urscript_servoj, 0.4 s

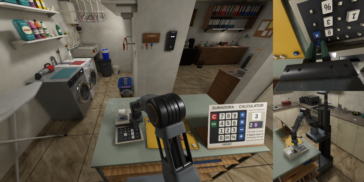R joints -16 29 107 0 44 14, 484 123 69, -1 0 -100, -4 100 0, 18. Torso joints 497. Base. Camera 28 160 702, 82 -7 -57, -9 -100 0
servoj([-0.2803, 0.5130, 1.8668, 0.0068, 0.7747, 0.2401])
rq_move(206)
set_torso([0.497])
set_base([0.000, 0.000, 0.0000])

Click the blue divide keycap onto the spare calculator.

servoj([-0.2851, 0.5256, 1.8586, 0.0035, 0.7657, 0.2195])
rq_move(255)
set_base([0.000, 0.000, 0.0001])
